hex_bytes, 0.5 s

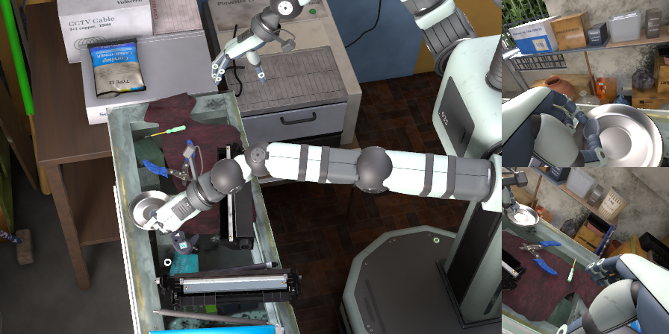R 9 1342 1226, 2 97 -25, -100 0 -5, 81, tips 13 -11 103, 17 89 104, 3 89 106, -10 90 103. L -163 1472 953, -48 81 33, 61 4 79, 10, tips 15 -23 90, 14 -55 92, 6 -37 54, -8 -35 49. Camera 1500, 2 80 59, 100 -2 0

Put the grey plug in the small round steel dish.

8008008008008008000008008008008008008008008008008008008007767FA8C5800800800FFF800800800800800800800800800800800800
